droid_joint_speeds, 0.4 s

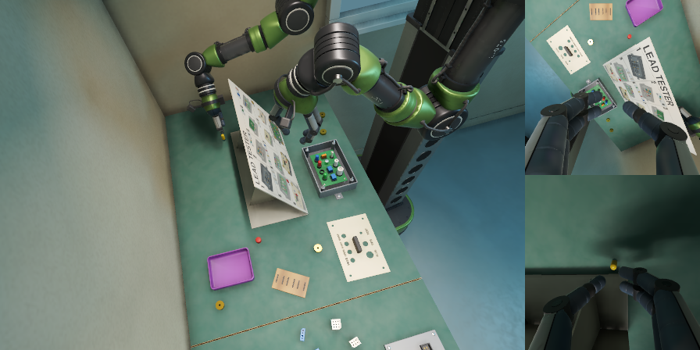R joints 14 20 55 45 -86 77, 555 -243 76, -4 11 -99, -13 -99 -10, 18, tips 0 -18 146, 12 17 146, -12 17 146. L joints -8 -1 138 23 -102 155, 422 128 377, 0 0 -100, 71 -71 0, 28, tips 0 23 145, 12 -22 147, -12 -22 147. Torso joints 792. Base. Camera 615 533 926, -12 -51 -85, -92 38 -9

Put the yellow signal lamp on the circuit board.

[0.00, 0.02, -0.08, 0.01, 0.05, -0.01, 0.86, 0.000, 0.000, 0.000, 0.000, 0.000, 0.000, 0.000, 0.000, 0.000, 0.00, 0.00, 0.00, 0.00, 0.00, 0.00, 0.77, 0.000, 0.000, 0.000, 0.000, 0.000, 0.000, 0.000, 0.000, 0.000, 0.000, 0.000, 0.000, 0.000]
